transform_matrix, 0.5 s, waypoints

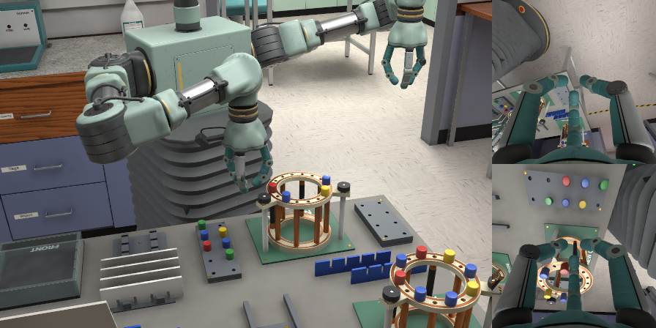R 391 -67 153, 1 0 -100, -70 71 0, 24, tips 0 -20 147, 17 10 146, -17 10 146. L 360 417 270, 0 0 -100, 14 99 0, 22, tips 0 19 147, 16 -10 146, -16 -9 147. Base. Camera 1258 -588 730, -76 46 -47, 53 85 -3
right matrix: -0.710 -0.704 0.005 0.391 -0.704 0.710 0.000 -0.067 -0.004 -0.003 -1.000 0.153; gripper: 0.024; thumb: 0.000 -0.020 0.147; index: 0.017 0.010 0.146; middle: -0.017 0.010 0.146
left matrix: -0.991 0.137 0.002 0.360 0.137 0.991 -0.002 0.417 -0.002 -0.001 -1.000 0.270; gripper: 0.022; thumb: 0.000 0.019 0.147; index: 0.016 -0.010 0.146; middle: -0.016 -0.009 0.147
base: 0.000 0.000 0.000

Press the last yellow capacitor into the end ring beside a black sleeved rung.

right matrix: -0.895 -0.447 -0.002 0.358 -0.447 0.895 -0.002 -0.113 0.003 -0.001 -1.000 0.046; gripper: 0.026; thumb: 0.000 -0.021 0.147; index: 0.018 0.010 0.147; middle: -0.018 0.010 0.146
left matrix: -0.991 0.137 0.002 0.361 0.137 0.991 -0.001 0.417 -0.002 -0.001 -1.000 0.269; index: 0.017 -0.010 0.146
